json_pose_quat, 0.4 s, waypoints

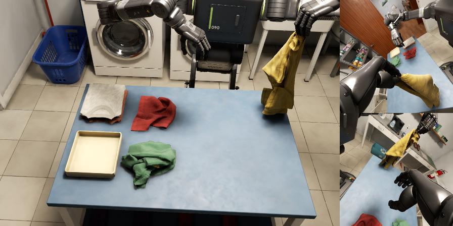R 366 -121 320, 1 6 -100, 9 99 6, 54, tips 13 12 124, 21 81 126, 4 80 126, -12 80 121, -27 83 109. L 361 241 447, 3 -12 -99, -23 97 -12, 0, tips 15 -42 125, 22 -54 126, 5 -51 125, -13 -47 122, -28 -49 109. Base. Camera 1363 -101 1034, -68 -7 -73, -12 99 2
{"right": {"position": [0.366, -0.121, 0.320], "rotation": [0.003, 0.047, 0.998, 0.030], "gripper": 0.054, "thumb": [0.013, 0.012, 0.124], "index": [0.021, 0.081, 0.126], "middle": [0.004, 0.080, 0.126], "ring": [-0.012, 0.080, 0.121], "little": [-0.027, 0.083, 0.109]}, "left": {"position": [0.361, 0.241, 0.447], "rotation": [0.008, -0.114, 0.992, -0.061], "gripper": 0.000, "thumb": [0.015, -0.042, 0.125], "index": [0.022, -0.054, 0.126], "middle": [0.005, -0.051, 0.125], "ring": [-0.013, -0.047, 0.122], "little": [-0.028, -0.049, 0.109]}, "base": [0.000, 0.000, 0.000]}

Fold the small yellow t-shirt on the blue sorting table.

{"right": {"position": [0.367, -0.130, 0.288], "rotation": [0.007, 0.123, 0.991, 0.059], "gripper": 0.053, "thumb": [0.015, 0.013, 0.124]}, "left": {"position": [0.393, 0.214, 0.496], "rotation": [0.016, -0.152, 0.982, -0.113], "thumb": [0.022, -0.087, 0.095], "index": [0.019, -0.027, 0.112], "middle": [0.005, -0.038, 0.118]}}
